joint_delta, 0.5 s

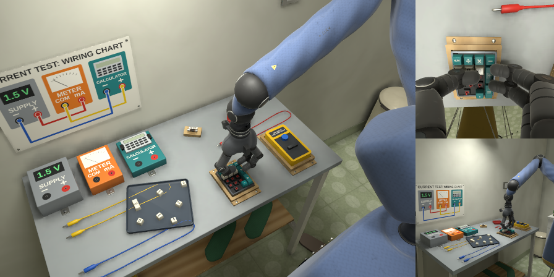R joints 129 12 -117 126 -56 21 -73, 538 44 45, 0 -5 -100, 7 -100 5, 14, tips 0 -19 159, 15 18 160, -15 17 160. Torso joints 462. Camera -62 420 954, 62 -28 -74, -40 -92 1

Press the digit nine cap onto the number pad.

R496486488493485501494501t500500500i500500500m500500500
